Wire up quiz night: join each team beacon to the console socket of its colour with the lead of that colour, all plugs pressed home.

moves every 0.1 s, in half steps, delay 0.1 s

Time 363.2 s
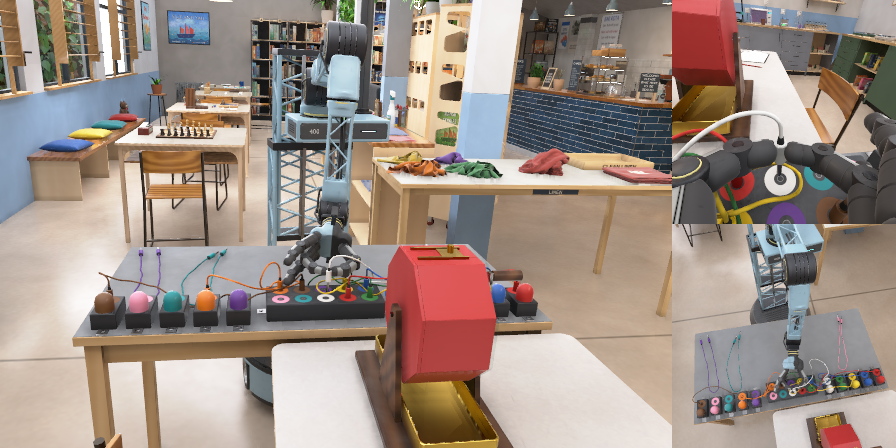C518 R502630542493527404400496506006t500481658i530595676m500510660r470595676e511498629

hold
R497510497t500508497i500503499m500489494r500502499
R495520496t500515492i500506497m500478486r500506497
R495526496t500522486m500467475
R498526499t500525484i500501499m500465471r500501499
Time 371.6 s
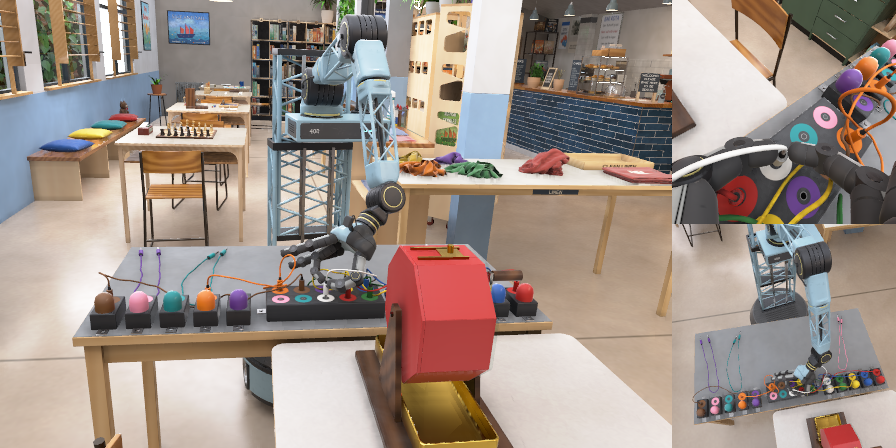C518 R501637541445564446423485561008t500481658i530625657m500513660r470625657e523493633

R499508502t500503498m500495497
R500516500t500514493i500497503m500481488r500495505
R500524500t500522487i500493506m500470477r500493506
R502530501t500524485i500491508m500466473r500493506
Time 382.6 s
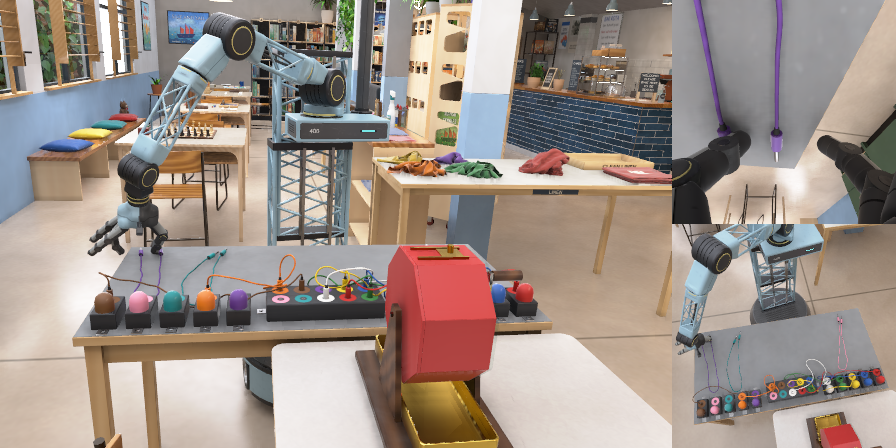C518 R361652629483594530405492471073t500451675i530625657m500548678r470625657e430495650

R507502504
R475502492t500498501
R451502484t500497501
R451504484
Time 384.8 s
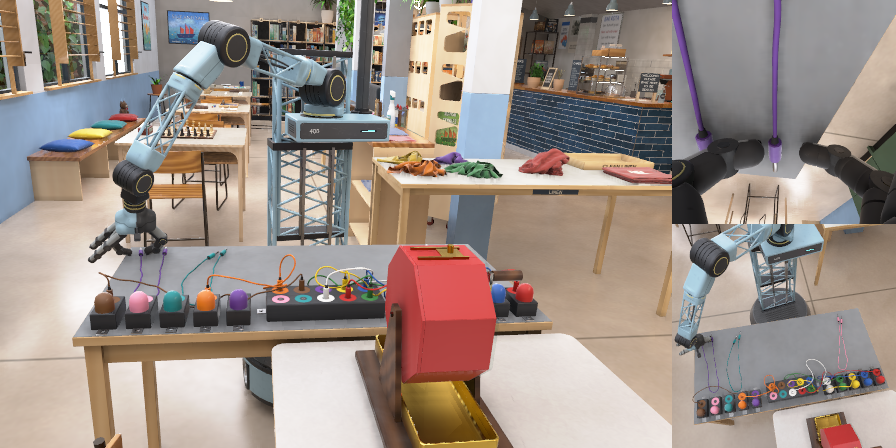C518 R358657630487594532404497471033t500469656i530625657m500525660r470625657e425501651

R507502501t500506501
R509500502e496494505
Rt500504500m500499500e495498503
Rt500499500
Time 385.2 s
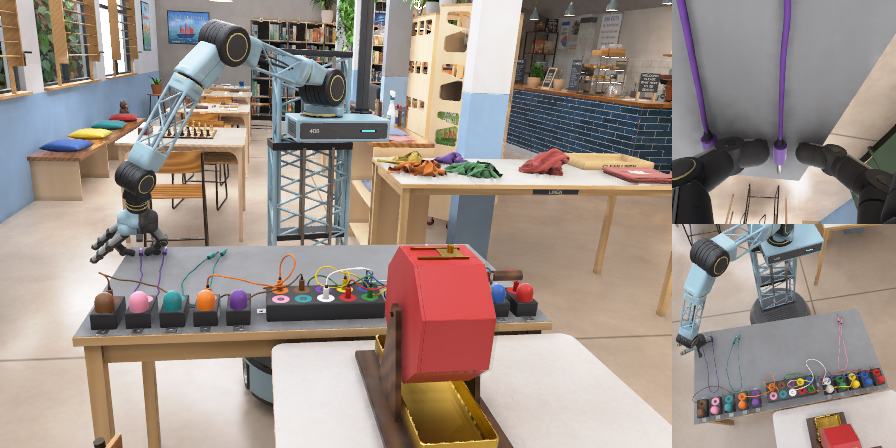C518 R360657630487594532405496471025t500474658i530625657m500522660r470625657e425500651

Rt500503498i500497503m500492497r500497502
Rt500509495i500493506m500483492r500493506
R502500501t500513493i500493506m500479488r500493506
Rt500499501i500503497m500503503r500503498
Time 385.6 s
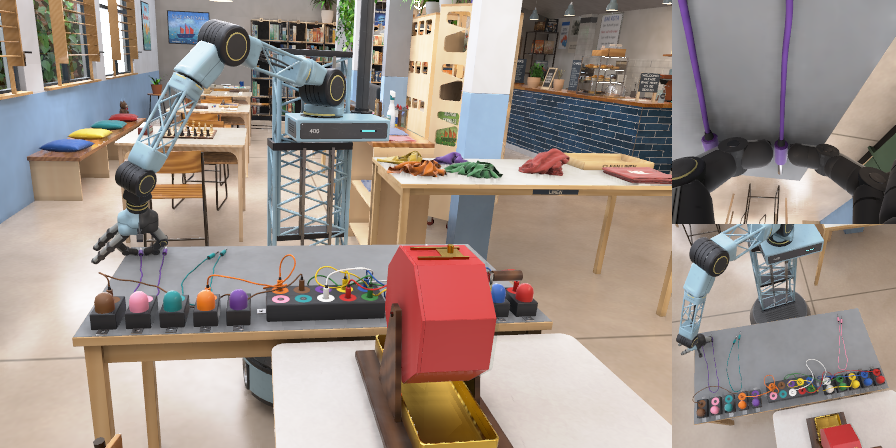C518 R360657630487594532404497471008t500479655i530619662m500510655r470619662e425500651

R501504498i500505495m500505505
R501508498t500499501i500501499m500502503r500501499
R501508498500498500500t500503500i500492506m500494499r500494505
R501506498t500504499i500492506m500493497r500492506
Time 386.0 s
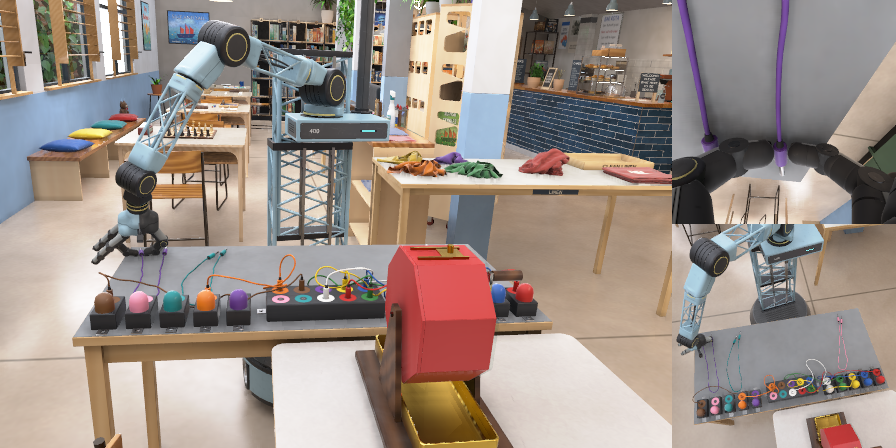C518 R360658630487594532405497471012t500478656i530622659m500514659r470622660e425501651

Rt500504500i500492506m500494498r500492506
Rt500504500i500492505m500495498r500492506
Ri500492505r500492505
Rt500504500i500492505r500492505
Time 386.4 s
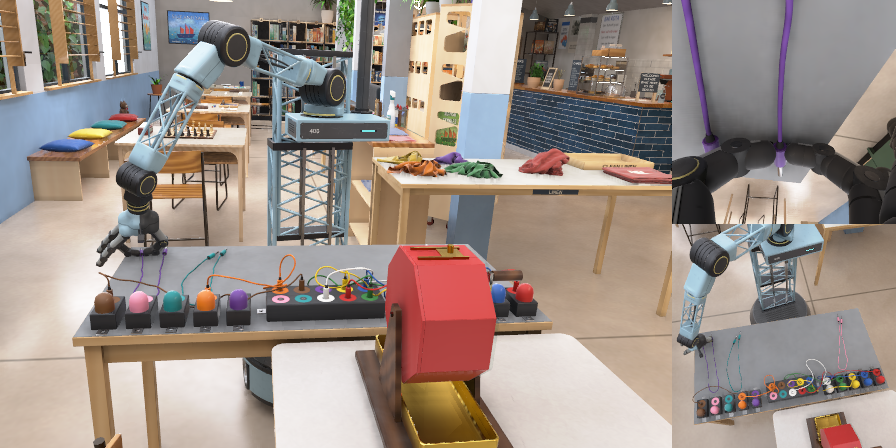C518 R360658630487594532405497470007t500480656i530611667m500511658r470612667e425501651

Ri500492505m500494498r500492505
Ri500492504r500492505
R500500500t500504500i500492504r500492505
R500492500i500493504
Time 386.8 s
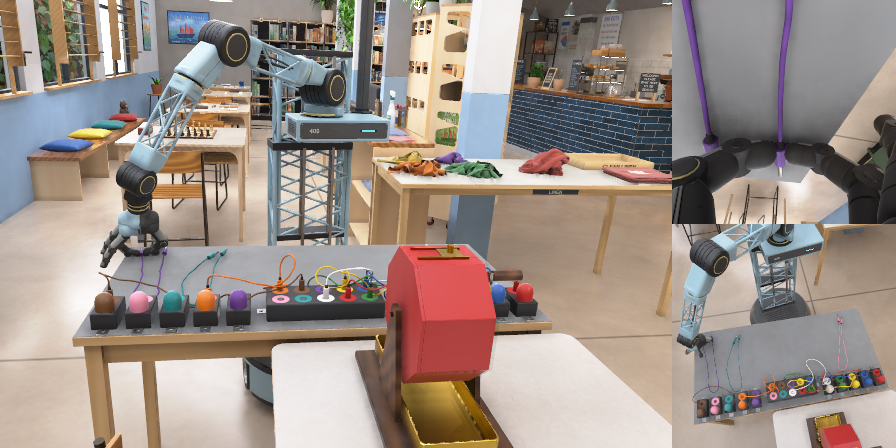C518 R360658630487594532405497470007t500480656i530601672m500511659r470602673e425501651

R500482500
R498472499i500496502r500499500
R500466500i500498501m500494497r500501499
R500466500r500501499
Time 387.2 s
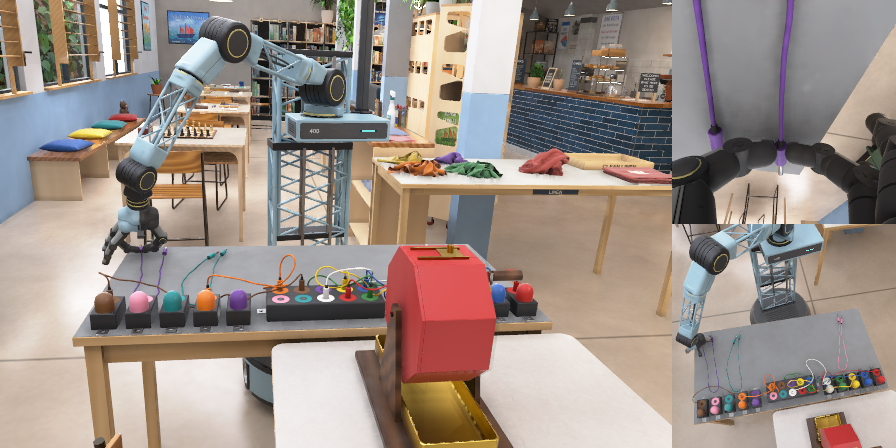C518 R360653630487594531405496470007t500481657i530595676m500511660r470598675e426497652

R500476500i500501500r500499500
hold
hold
hold
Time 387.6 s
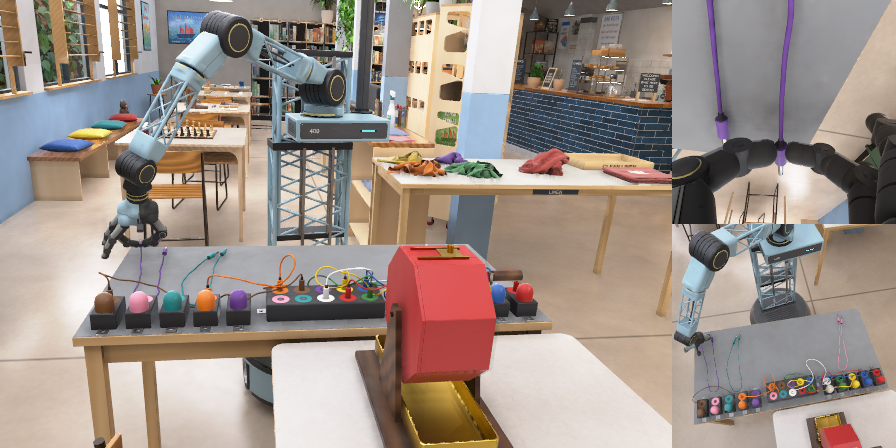C518 R360650630487594532405497470007t500481657i530596676m500511660r470597675e426494652

hold
R522478487493502502500t500504498m500492496r500499500
R545458473485506505500t500505498i500499500
R566440460474508509500m500491495r500499501
R573440458469510508500r500499501
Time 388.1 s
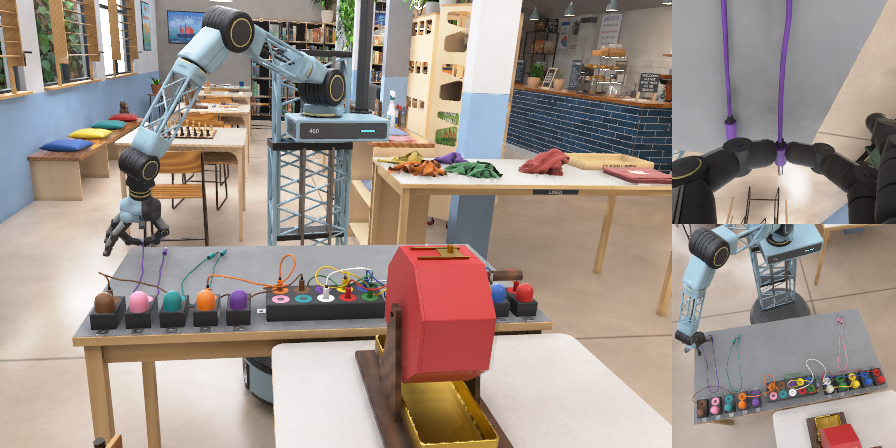C518 R366645626485596525404492473007t500481657i530595676m500511660r470596675e432484653

R566448460469510505500
R558460466472510502500
R548474472476508500500
R539480476479506500500
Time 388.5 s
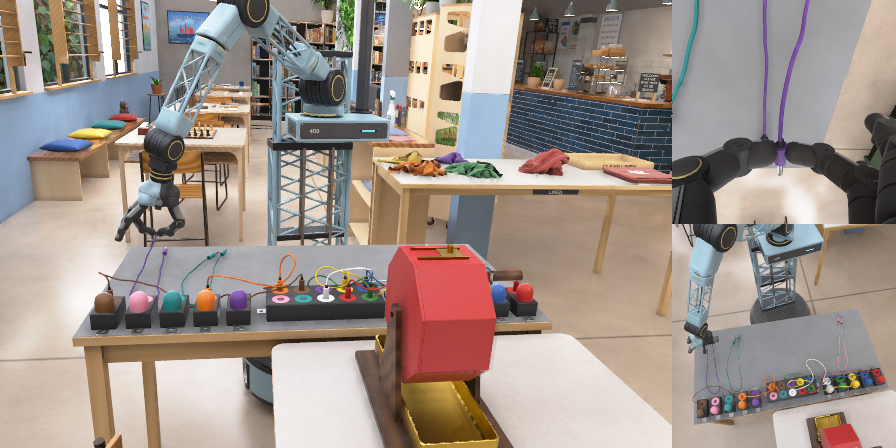C518 R379635618482598506403483482007t500481657i530595676m500511660r470595676e440470656

R548478472475508502500
R560472464467510501500
R565470464467510501500
R554472468472508499500t500506498i500499500m500490495r500499500
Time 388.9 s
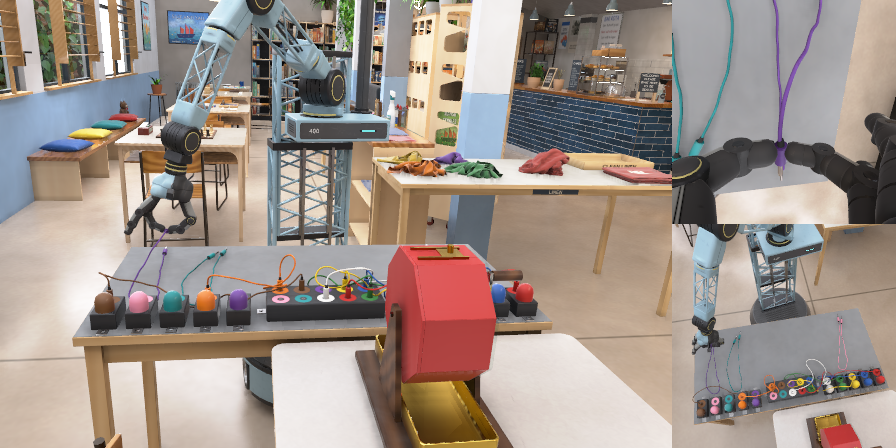C518 R389630610480597488403479491007t500481657i530595676m500511660r470595676e444462660

R546478471477506499500
R541480474479506500500t500506497m500489494
R554476468473508501500
R568470461467510501500t500506497
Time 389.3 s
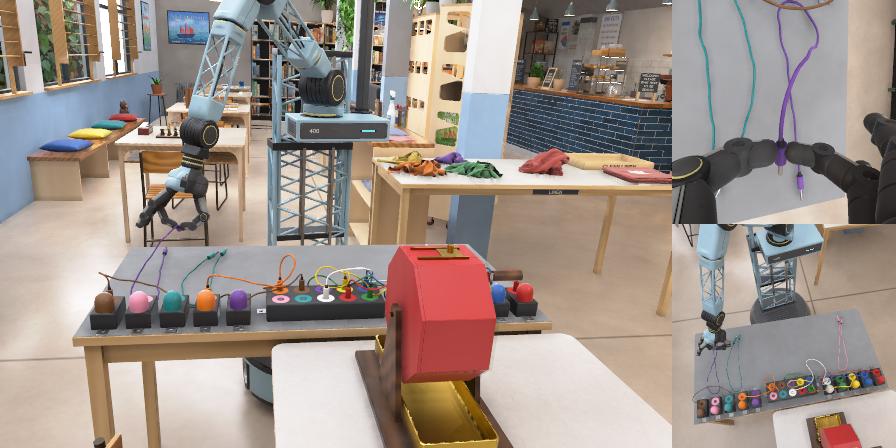C518 R398625604478594474403477500006t500481657i530594676m500511660r470594676e446456663

R564472463470508501500
R553476469475508502500
R546480471477508502500
R550478469477508502500e532492493
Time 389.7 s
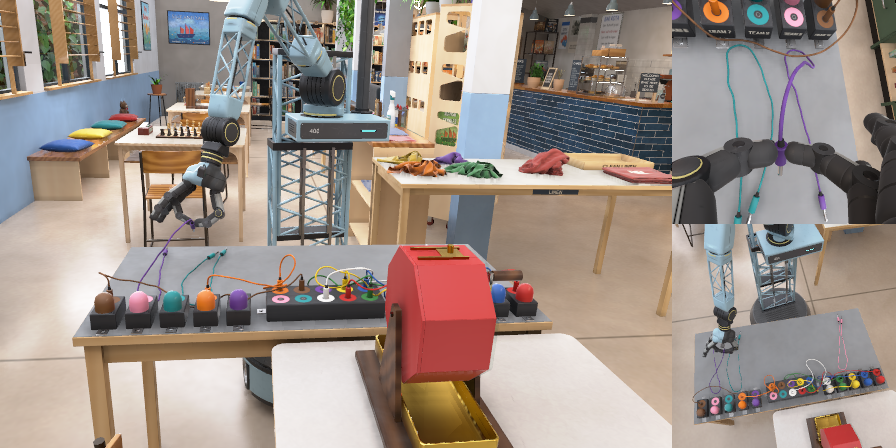C518 R410620596474587457403477511006t500481657i530594676m500511660r470594676e451453664

R561472463473510503500e539492489
R569470459469512502500e543496484
R558474463473510503500e536500483
R546482471479508503500e527504487
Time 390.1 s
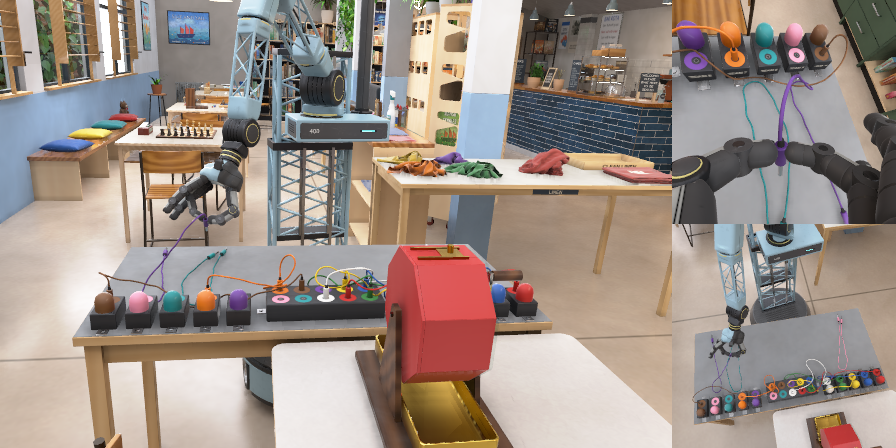C518 R422614588469577444405478522006t500481657i530594676m500511660r470594676e459452661

R544484467479508503500e524508484
R550482454473508501500e525514477
R560482430469506500500
R563484412467506498500
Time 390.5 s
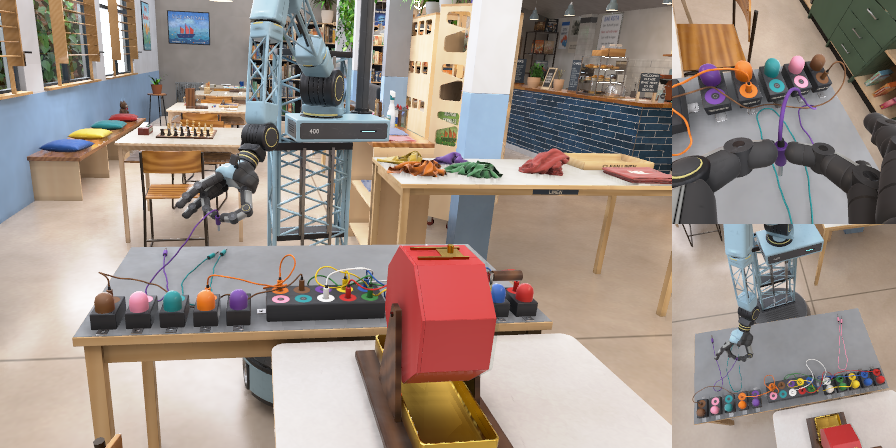C518 R430611581465568436407480530006t500481657i530594676m500511660r470594676e463453659

R560490399469506497500
R556494398470504495500
R551510401470502495500
R543528410471502496500
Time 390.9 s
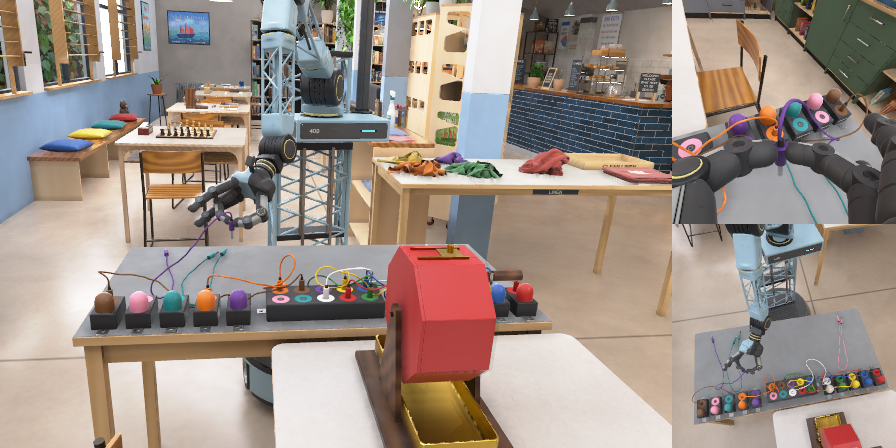C518 R443608559463552423408490538006t500481657i530594676m500511660r470594676e467464648

R532554430474502496500
R522572450479500497500
R509582471484500497500
R503582481487498497500
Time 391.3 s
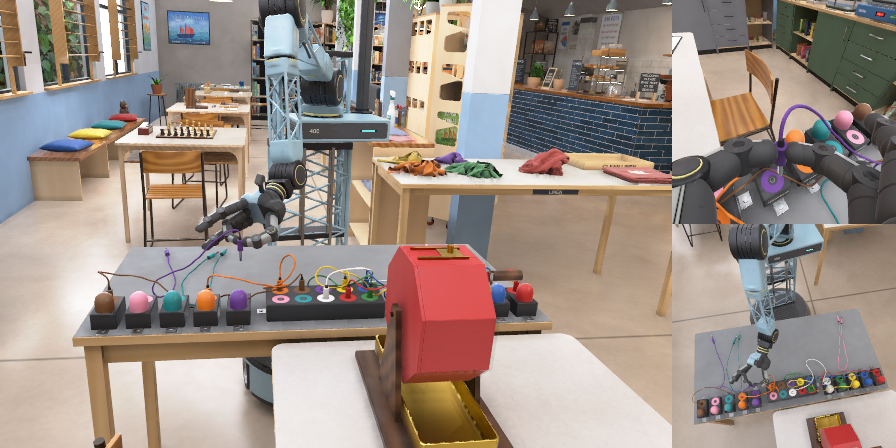C518 R449619545463540416408499540006t500481657i530594676m500511660r470594676e466484637

R502574489489498498500
R501562493491498498500
R501536496496500499500
hold
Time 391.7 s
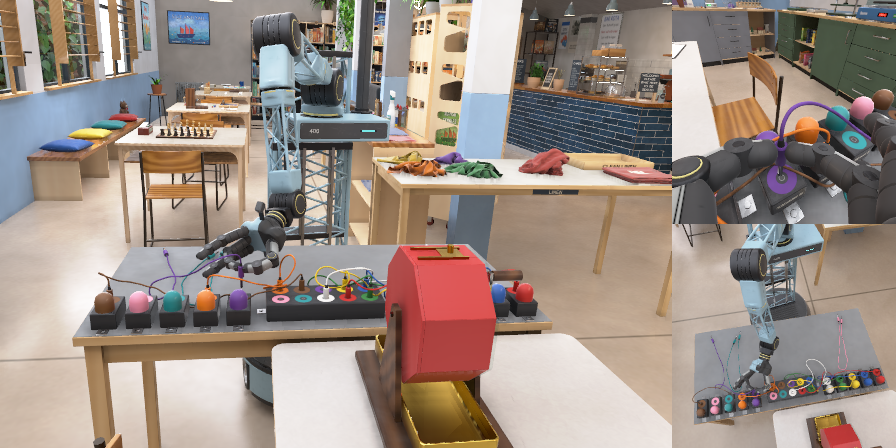C518 R449631543464535414408502539006t500481657i530594676m500511660r470594676e464496633

R500498500
hold
hold
R500500500
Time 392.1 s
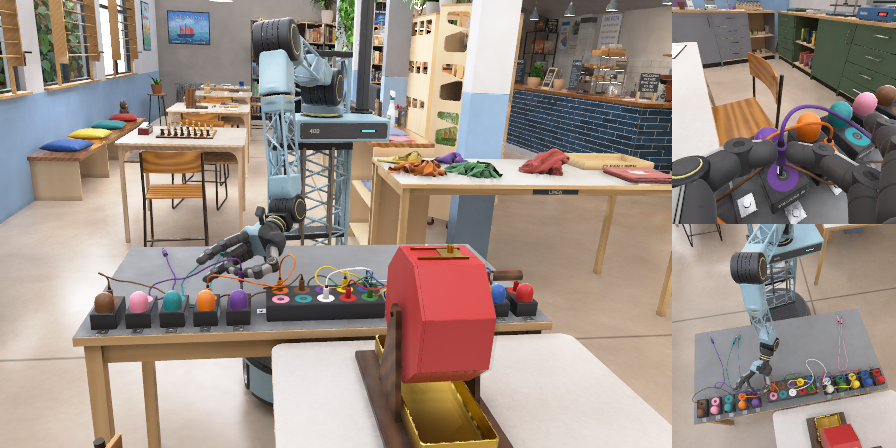C518 R449633543464535413408503540006t500481657i530594676m500511660r470594676e464498633

Rt500508496i500502500m500486492r500502499
R497508497497500503500t500515491i500505498m500476483r500505498
R495518496t500522485m500466471
R495526496497500503500t500523485i500501500r500501500
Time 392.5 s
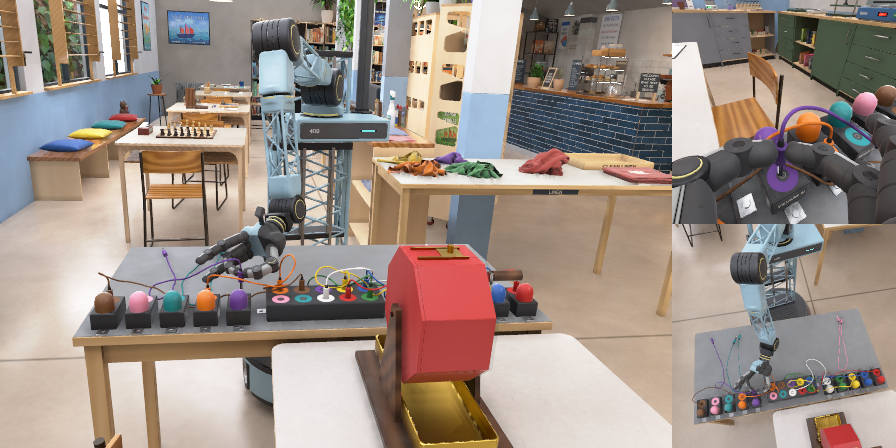C518 R449633543464534413408502540006t500482657i530596675m500511660r470596676e464499632

R498524499t500524485i500498501m500464471r500498501
R500524500r500497501
R500528500t500524484i500497501m500463470
R500530500
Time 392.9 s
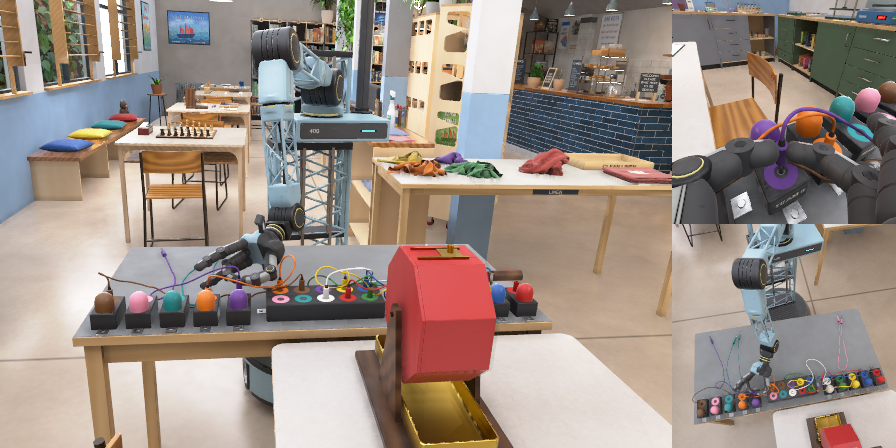C518 R449638542463532413408502540005t500483658i530597675m500511661r470596676e464505631

R500530503e507528492
R500534503
R500540500
R502526501
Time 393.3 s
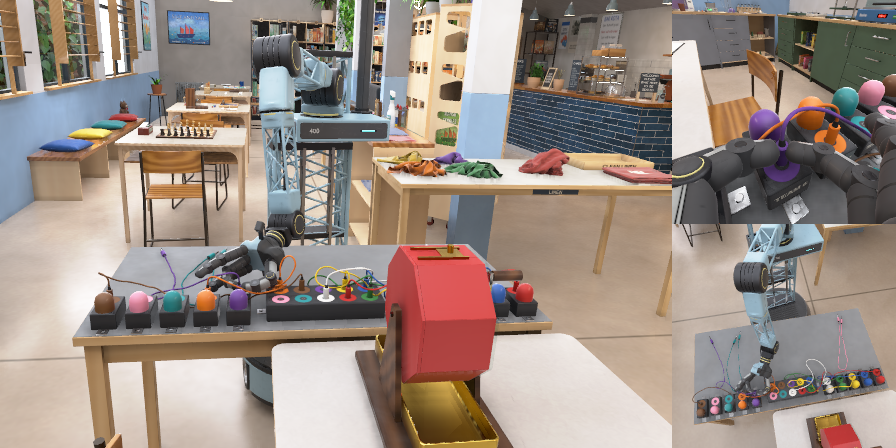C518 R449643542463532413408502540005t500483658i530595676m500512661r470595676e465509629

hold
hold
R500526503
R500528503
hold
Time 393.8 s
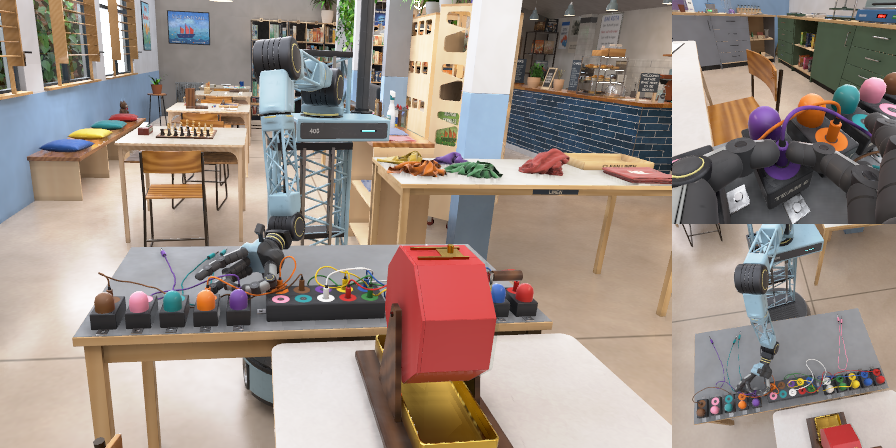C518 R448644542463531412408502540005t500483657i530595676m500512661r470595676e465510629

hold
R502514501t500521486i500503499m500466473r500502499
R502504501t500509493i500513493m500482486r500513493
R502502501t500495499i500521488m500505497r500520488
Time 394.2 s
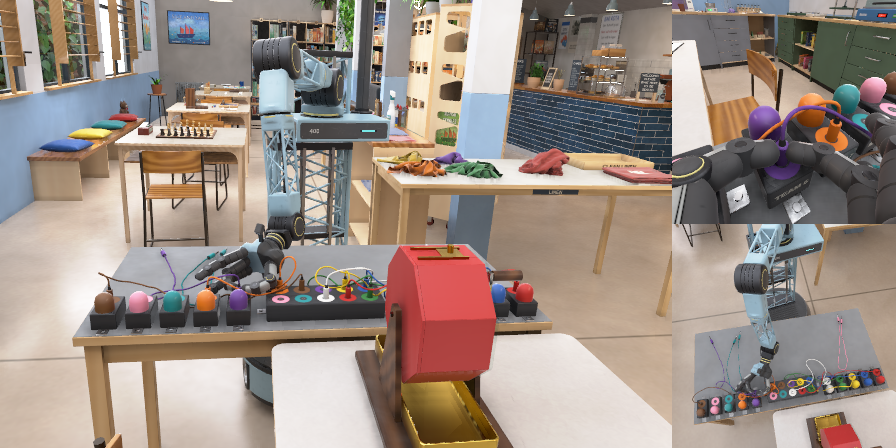C518 R448644542463532413408502540005t500483657i530599674m500512661r470599674e465510629

R502500501t500489501i500517490m500513499r500522486
Rt500488503i500516489m500515501r500518487
R500494503t500489503i500511491r500510492
R507476516t500492502i500508493m500504501r500505496
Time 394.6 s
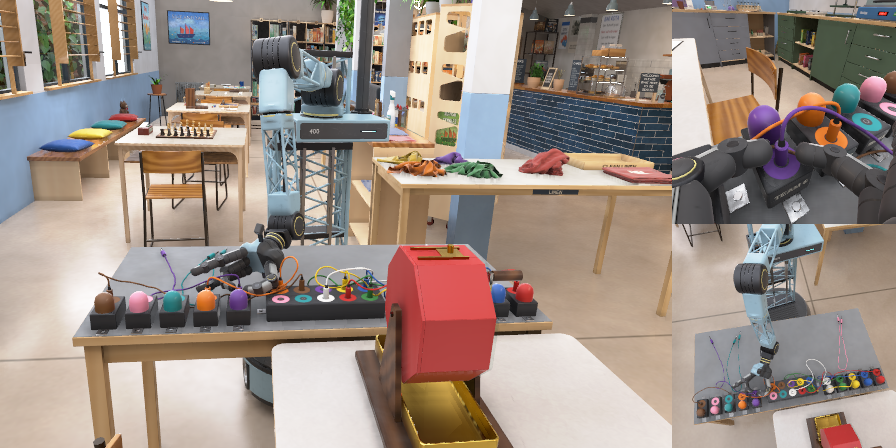C518 R448643542463532413408502540028t500474659i530622660m500525660r470622659e465509630

R515452531503500503500t500494500
R522432551510498503500t500496499i500505496m500499500r500501499
R528424566519498506500
R523422581527496505500t500499500i500502498
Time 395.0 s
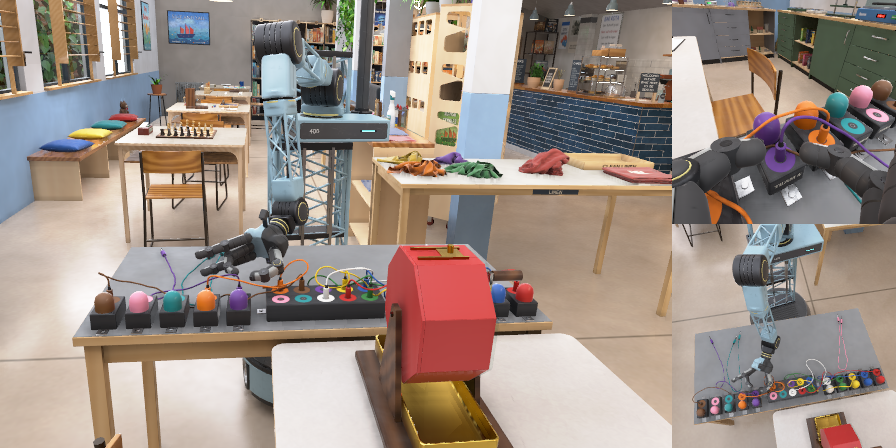C518 R452632551463537415408497539033t500469658i530624657m500525660r470624657e467494633

R509432584532494506500t500502500
R483454581534492506500t500504500
R464478569536490504500
R460494550530490502500
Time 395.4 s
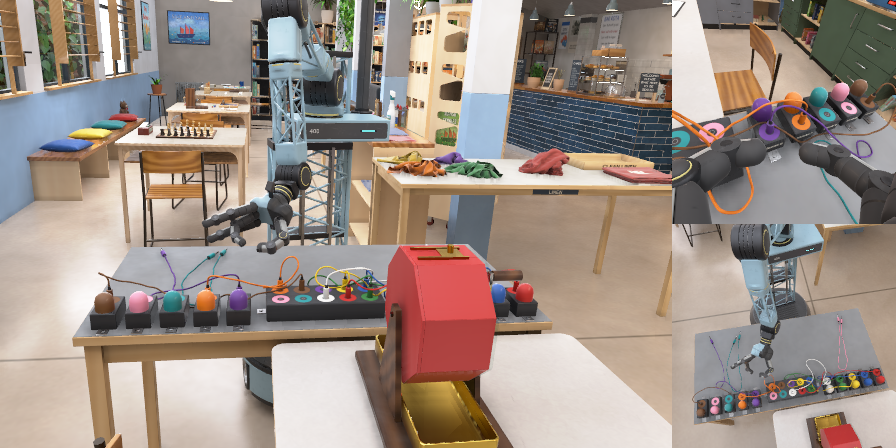C518 R451623567466554423406486532031t500471658i530625657m500525660r470625657e468472643

R462502536523492501500
R460510534523490501500
R449512541527488499500
R433514553533486499500
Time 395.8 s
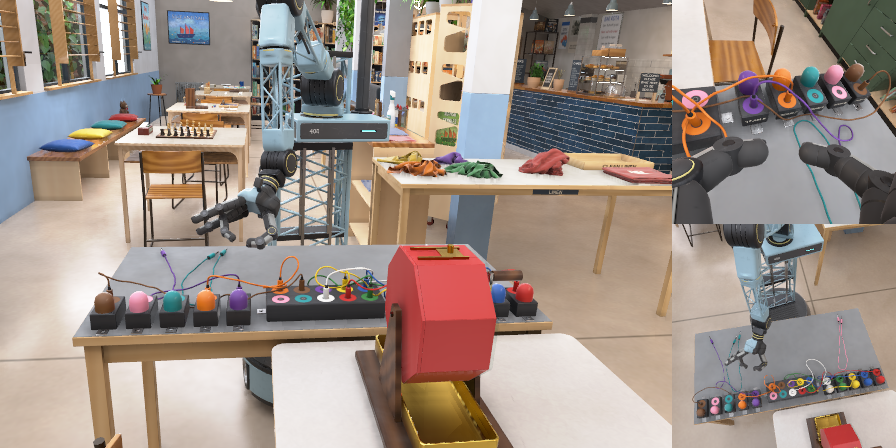C518 R443625575471566431404481522030t500472658i530625657m500525660r470625657e463466648

R425516557534486500500
R432516552531486500500
R444514544528488501500
R453510536524490500500
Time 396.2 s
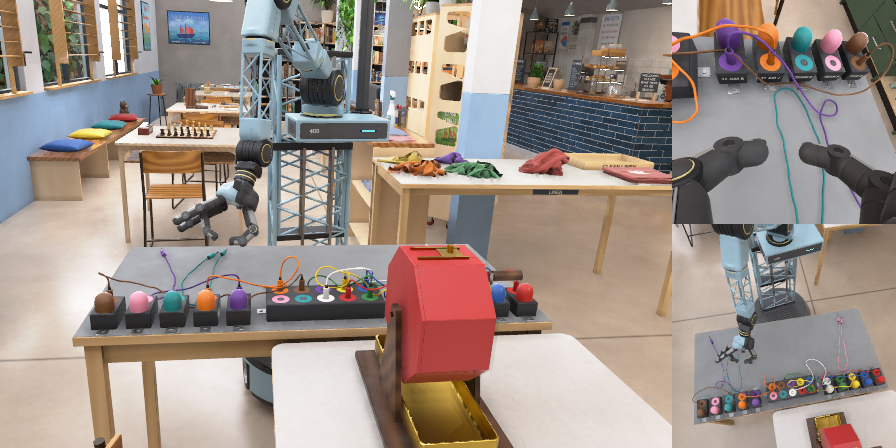C518 R429628586477580444403478508029t500472658i530625657m500525660r470625657e455462655

R457510532521492500500
R446514541527490499500
R433518550533486499500
R425518557534486500500
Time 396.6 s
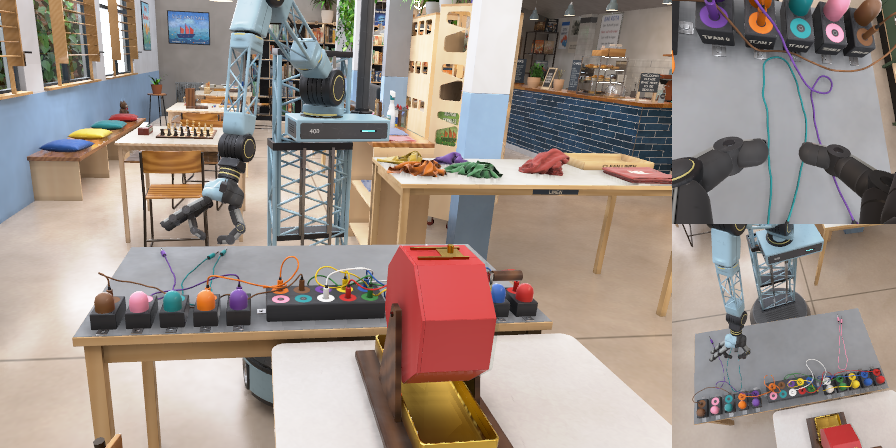C518 R419631595481589458403478497029t500472658i530625657m500525660r470625657e448461659

R430518553533488499500
R448514539527490499500
R460510529521492500500
R457512532523490501500
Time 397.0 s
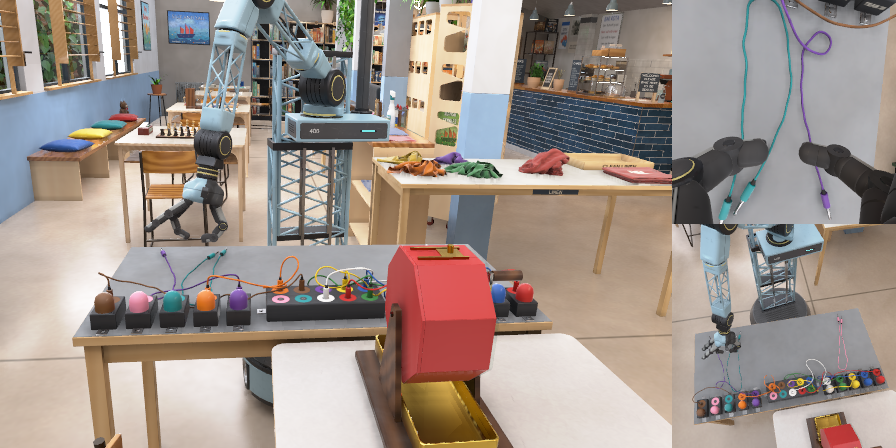C518 R407634604484595474403480485029t500472658i530625657m500525660r470625657e442462661

R445514542528488501500
R433518550534486500500
R427520554537486500500
R430520553537486500500e470538492
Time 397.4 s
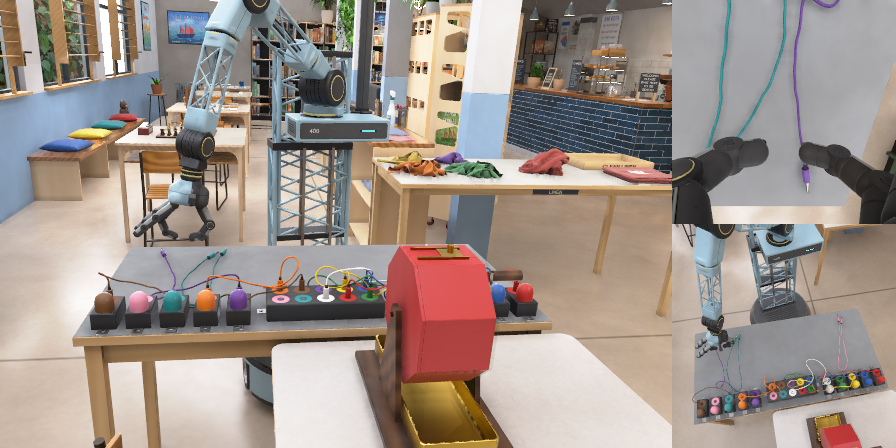C518 R395638614486599494405485472029t500472658i530625657m500525660r470625657e437467660

R430520553537486500500e468544491
R432526555535486499500e471552485
R437534552534486497500
R455542546524490500500
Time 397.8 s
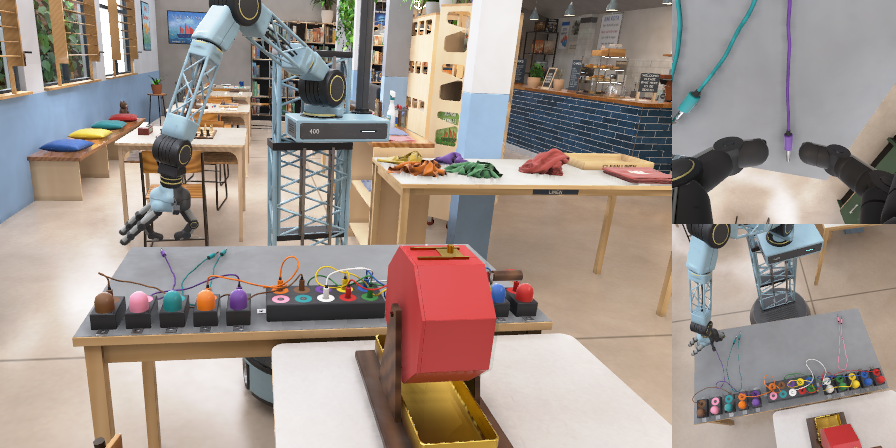C518 R383642625488598514408494461029t500472658i530625657m500525660r470625657e432474659

R476542537513494500500
R495528522
R499510507
hold
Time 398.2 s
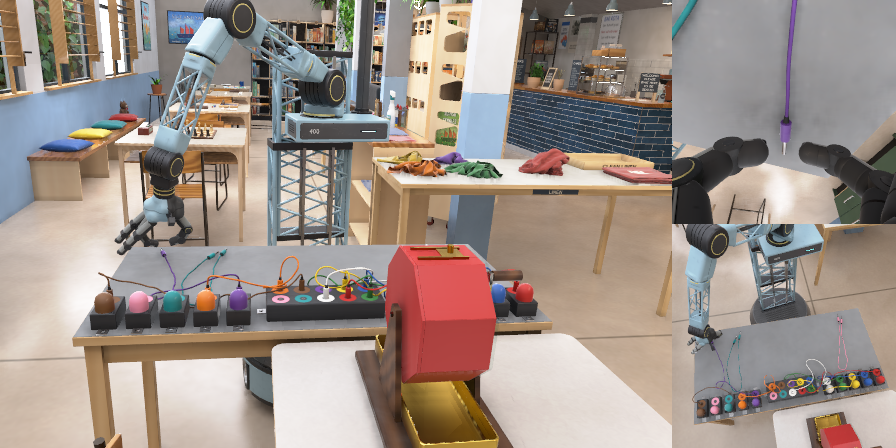C518 R378649631488597522409498458029t500472658i530625657m500525660r470625657e428482657

hold
hold
R500524497t500502500m500496500
R500546494500502500500t500504500m500495500
R500552494m500495500
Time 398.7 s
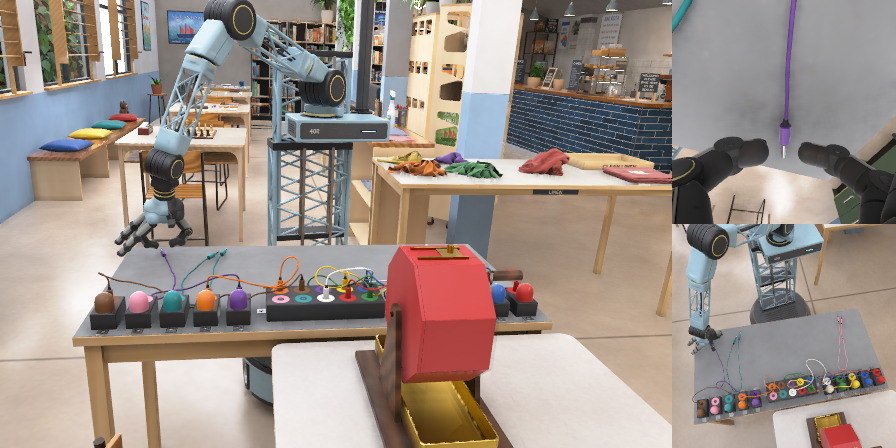C518 R378652631487597522409498458027t500473658i530625657m500523660r470625657e428483656

R500536497t500504500m500495500
R500518500t500504500m500495500
Rm500495500
Rt500503500m500495500
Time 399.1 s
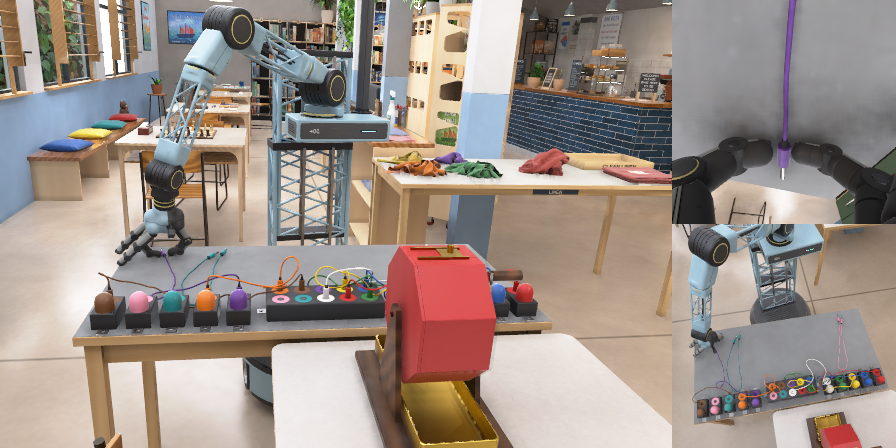C518 R378657630487597522409498458016t500478657i530625656m500517660r470625657e428490653

Rt500503501m500495501
R500506503t500503501m500496500
Rt500500501m500499500
Ri500498502m500498499r500499501
Rt500501499i500494505m500495497r500495505
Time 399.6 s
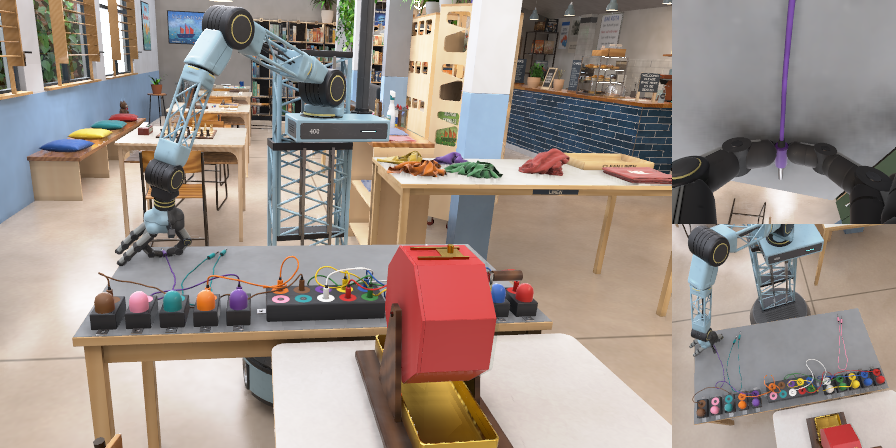C518 R378658630487597522409498458010t500480657i530625656m500513660r470624657e427490654

Rt500503499i500493506m500493497r500493506
Ri500493506r500493506
R500500503t500504499i500493506m500494497r500492506
R500492503i500493506m500494497r500492506
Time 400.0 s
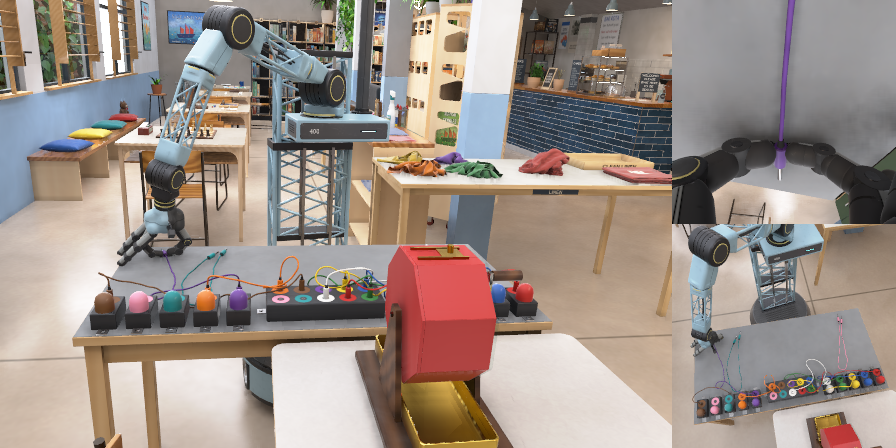C518 R378658630487597522409497458008t500480656i530624657m500511659r470618663e428490653

R502482501t500504499i500493506m500494498r500492506
R502472501i500492506r500492505
R500466500t500503499i500492506m500495498r500492505
R499466502t500502500i500492506m500497499r500496502
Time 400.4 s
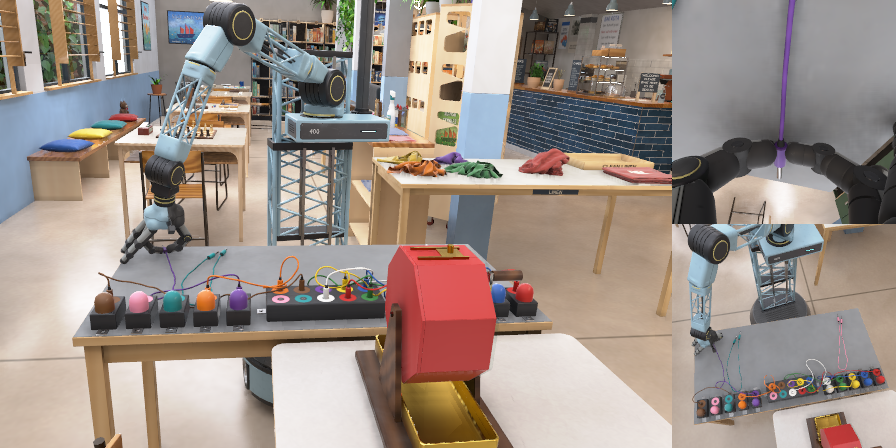C518 R378654630487597522409497458007t500481657i530616664m500511660r470607670e428487654

R500476500i500492505r500498501
Ri500496503m500497499
Rt500502499r500501499
Rt500503499i500499500m500496498r500502499
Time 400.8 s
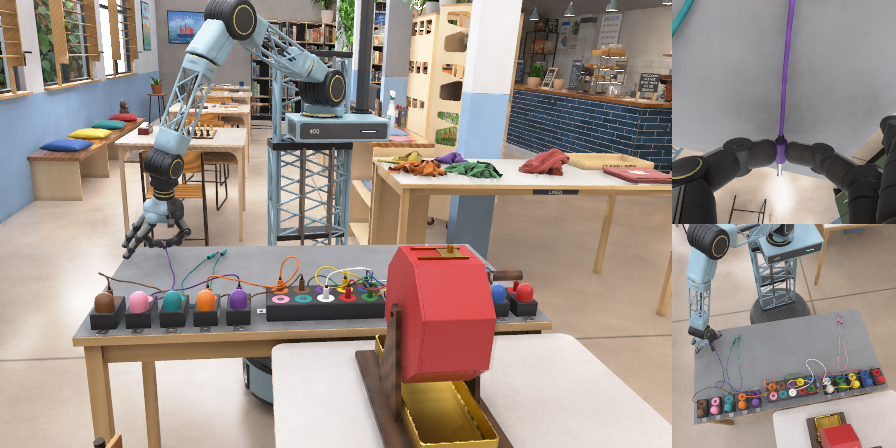C518 R378650630487597522409498458006t500481658i530609670m500511660r470604672e429483656

R500500500500502500500i500501499
hold
Ri500499500r500501499
R514490496497502503500
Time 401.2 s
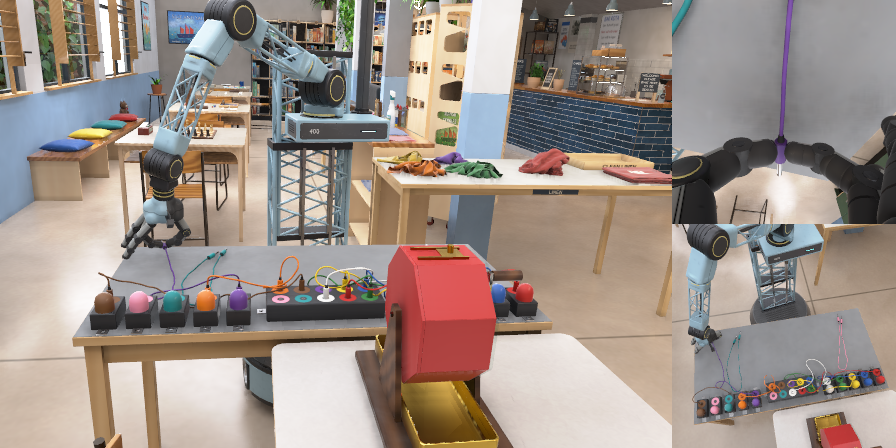C518 R378650630488597522409498459006t500481658i530609669m500511660r470607671e429483656

R539472489491506508500
R565456479485510511500e563440494
R582448475481514510500
R589448471476514503500r500499500
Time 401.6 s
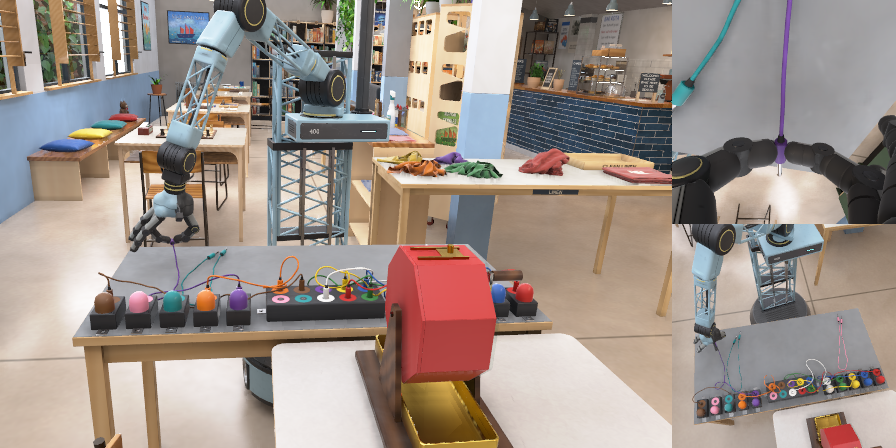C518 R389643627483597515407489466006t500481658i530606670m500511660r470607670e440473654

R591452470471514494500
R590458472468512488500
R583464474466512481500i500498501m500495498r500499501
R586466471466512478500t500504498i500496503m500494497r500496503
